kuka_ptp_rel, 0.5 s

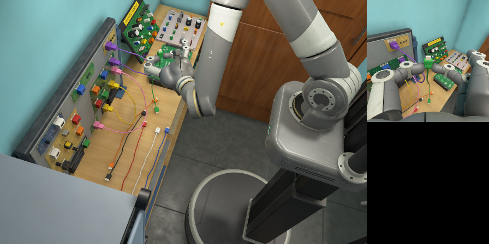R joints 23 48 42 138 96 -124 113, 574 -81 1203, 70 -68 -23, -70 -72 0, 13, tips 0 -19 157, 30 95 176, 0 17 161, -30 105 172. Torso joints 983. Base. Camera 342 651 1946, 8 -56 -83, -95 -31 11

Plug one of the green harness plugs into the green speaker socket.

PTP_REL {A1 -9.62, A2 8.66, A3 -1.91, A4 -3.25, A5 -3.23, A6 -5.52, A7 2.23}
GRIP(0.0)
